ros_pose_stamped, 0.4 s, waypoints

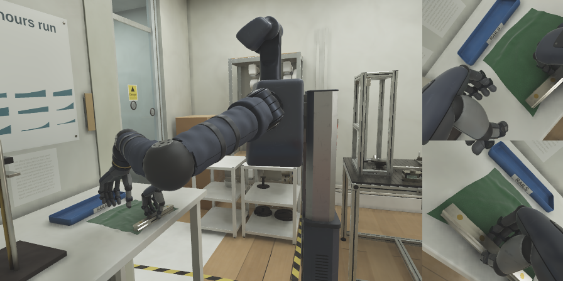R 460 119 21, 0 0 -100, 100 -2 0, 17, tips 17 29 124, 20 62 126, 3 59 126, -13 56 122, -28 56 109. L 500 243 113, -9 4 -100, -90 43 10, 53, tips 15 -13 124, 21 -81 125, 4 -81 125, -13 -81 122, -28 -83 109. Base. Camera 1 976 421, 26 -95 -14, -97 -26 -4
right_pose: {position: {x: 0.4605, y: 0.1189, z: 0.0212}, orientation: {x: 0.715, y: 0.699, z: 0.000, w: 0.001}}
right_gripper: {position: 0.0172}
right_thumb: {thumb_x: 0.0165, thumb_y: 0.0287, thumb_z: 0.1243}
right_index: {index_x: 0.0205, index_y: 0.0625, index_z: 0.1257}
right_middle: {middle_x: 0.0030, middle_y: 0.0593, middle_z: 0.1258}
right_ring: {ring_x: -0.0128, ring_y: 0.0564, ring_z: 0.1218}
right_little: {little_x: -0.0279, little_y: 0.0558, little_z: 0.1094}
left_pose: {position: {x: 0.4999, y: 0.2431, z: 0.1126}, orientation: {x: 0.530, y: -0.847, z: -0.040, w: 0.027}}
left_gripper: {position: 0.0534}
left_thumb: {thumb_x: 0.0149, thumb_y: -0.0126, thumb_z: 0.1242}
left_index: {index_x: 0.0210, index_y: -0.0808, index_z: 0.1253}
left_middle: {middle_x: 0.0040, middle_y: -0.0811, middle_z: 0.1251}
left_ring: {ring_x: -0.0126, ring_y: -0.0810, ring_z: 0.1220}
left_little: {little_x: -0.0277, little_y: -0.0833, little_z: 0.1090}
base: {forward: 0.0000, left: 0.0000, turn_left: 0.000}

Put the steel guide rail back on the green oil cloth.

right_pose: {position: {x: 0.4601, y: 0.1185, z: 0.0211}, orientation: {x: 0.715, y: 0.699, z: 0.000, w: 0.000}}
right_gripper: {position: 0.0279}
right_thumb: {thumb_x: 0.0160, thumb_y: 0.0230, thumb_z: 0.1241}
right_index: {index_x: 0.0204, index_y: 0.0696, index_z: 0.1254}
right_middle: {middle_x: 0.0029, middle_y: 0.0669, middle_z: 0.1256}
right_ring: {ring_x: -0.0130, ring_y: 0.0652, ring_z: 0.1219}
right_little: {little_x: -0.0283, little_y: 0.0648, little_z: 0.1094}
left_pose: {position: {x: 0.5298, y: 0.2286, z: 0.1029}, orientation: {x: 0.521, y: -0.853, z: -0.026, w: 0.016}}
left_thumb: {thumb_x: 0.0151, thumb_y: -0.0131, thumb_z: 0.1247}
left_index: {index_x: 0.0210, index_y: -0.0809, index_z: 0.1250}
left_middle: {middle_x: 0.0039, middle_y: -0.0807, middle_z: 0.1246}
left_ring: {ring_x: -0.0126, ring_y: -0.0811, ring_z: 0.1220}
left_little: {little_x: -0.0276, little_y: -0.0834, little_z: 0.1090}
